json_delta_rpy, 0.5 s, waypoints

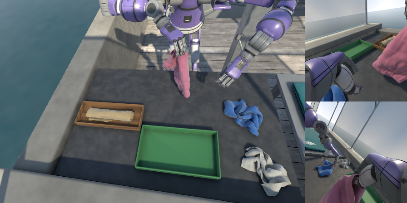R 516 -60 1110, 27 27 -92, 76 52 38, 0, tips 16 46 122, 21 57 125, 4 51 124, -13 50 122. L 568 140 980, -17 -38 -91, -91 42 0, 39, tips 15 -20 125, 21 -74 126, 4 -74 126, -13 -74 122. Base. Camera 1119 -97 1647, -52 -13 -85, -7 99 -11

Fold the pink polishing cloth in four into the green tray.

{"right": {"position": {"x": -19.6, "y": -16.0, "z": 10.2}, "rotation": {"roll": 4.3, "pitch": -2.0, "yaw": -17.0}, "thumb": {"thumb_x": 2.1, "thumb_y": 19.9, "thumb_z": -10.4}, "index": {"index_x": -1.1, "index_y": -17.1, "index_z": -7.3}, "middle": {"middle_x": -0.1, "middle_y": -3.9, "middle_z": -2.0}, "ring": {"ring_x": 0.0, "ring_y": -0.1, "ring_z": 0.0}}, "left": {"position": {"x": 0.1, "y": -0.1, "z": 0.8}, "rotation": {"roll": 0.0, "pitch": -0.1, "yaw": 0.0}, "thumb": {"thumb_x": 0.3, "thumb_y": -0.6, "thumb_z": 0.0}, "index": {"index_x": 0.0, "index_y": -0.1, "index_z": 0.0}, "middle": {"middle_x": 0.1, "middle_y": 0.4, "middle_z": -0.1}, "ring": {"ring_x": 0.1, "ring_y": 0.7, "ring_z": -0.1}}, "base": {"forward": -0.1, "left": -0.1, "turn_left": 0.0}}
